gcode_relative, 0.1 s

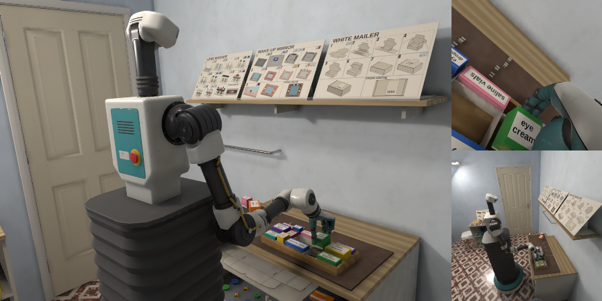R 500 -317 89, 5 -7 -100, 99 -15 6, 52, tips 15 12 124, 24 79 126, 6 79 125, -10 42 58, -22 41 52. Base. Camera -596 -801 699, 74 64 -21, 64 -76 -6

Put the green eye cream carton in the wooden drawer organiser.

G91 G1 X0.8 Y-0.4 Z-2.5 A0.0 B0.0 C0.0 S38.0
